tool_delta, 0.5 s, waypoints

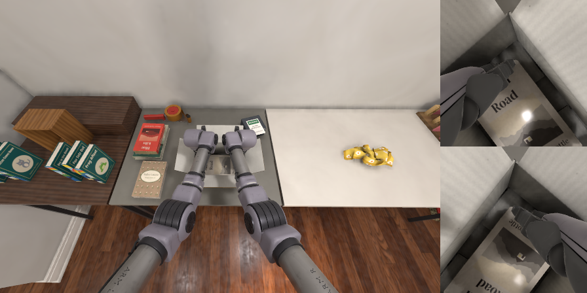R 20 750 393, -77 63 0, 63 77 0, 29, tips 56 104 75, 30 144 96, 5 152 103, -20 145 98, -44 119 89. L -21 749 394, 77 64 -1, 64 -77 -2, 30, tips 56 -104 74, 30 -144 96, 5 -153 102, -20 -145 97, -44 -123 85. Base. Head 0 58. Camera 837, 0 85 53, 100 0 0

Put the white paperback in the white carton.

R499505493504500500493i499491510m500494506r500495505l499502497 L500496493496500500493i499508509m500506507r501507507l500499499 B500500500 E501500
